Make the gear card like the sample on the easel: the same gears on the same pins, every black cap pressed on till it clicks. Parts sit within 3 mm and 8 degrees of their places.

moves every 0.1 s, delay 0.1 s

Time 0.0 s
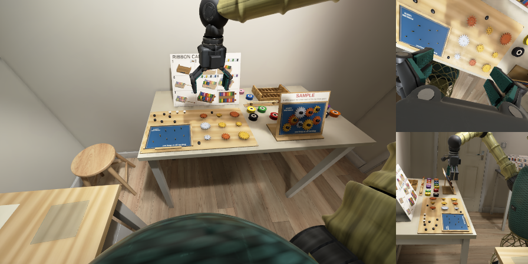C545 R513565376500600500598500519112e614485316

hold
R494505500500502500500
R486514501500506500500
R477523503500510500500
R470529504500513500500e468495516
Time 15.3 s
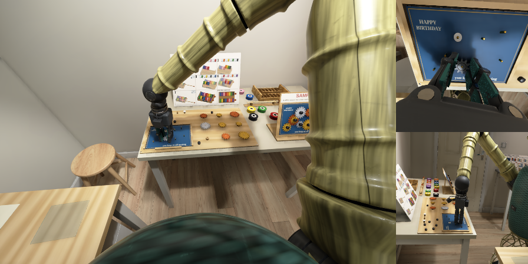C545 R464617362501600499599499483028e555486339

Re499502502
R500501500500500500510
R500500499500500500507
hold
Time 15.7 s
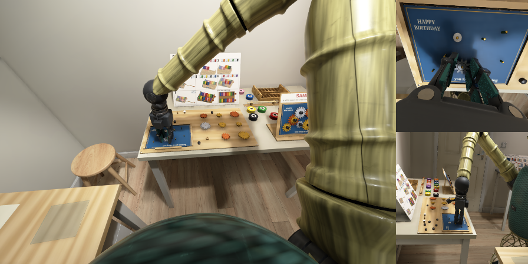C545 R464618362501600499599499483038e554486339

hold
hold
hold
R500489500
R501480501500500500529
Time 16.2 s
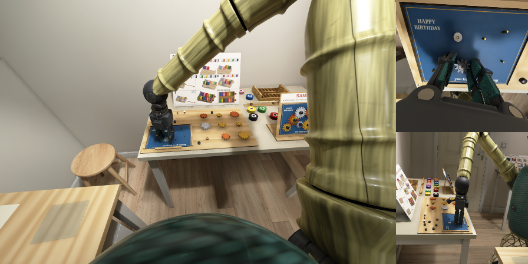C545 R464618362501600499599499483035e554486339

R511482506e518496496
R522492513500499500500e526501500
R533498520500498500500e533505501
R540499523e538506501
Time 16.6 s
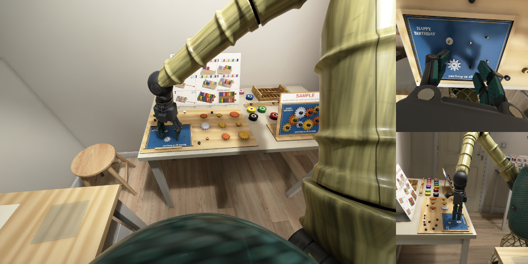C545 R471612366501600499599499484064e562484337

R543499523500498500500e539507500
R543500524e538508499
R543501524500498499500e537509498
R543500525501497499500e536509497
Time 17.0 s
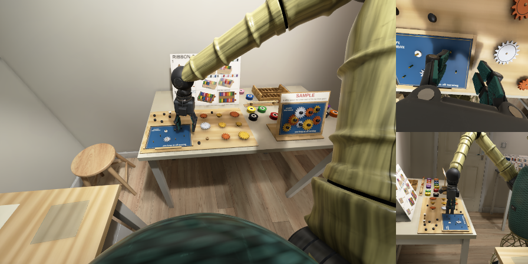C545 R492612378501600499599499488064e583489337

R542499524e535509496
R543499524500498499500e534510496
R543500525500498499500e533511495
R543500525500498500500e531511494
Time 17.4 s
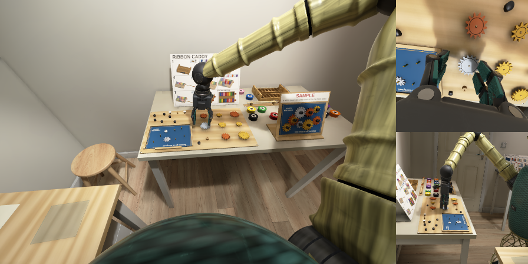C545 R511612389501600499600499491064e599494336

R542500524501498500500e530511494
R542499524501498499500e529512494
R542499524500498499500e527513494
R543500525500498499500e525513494
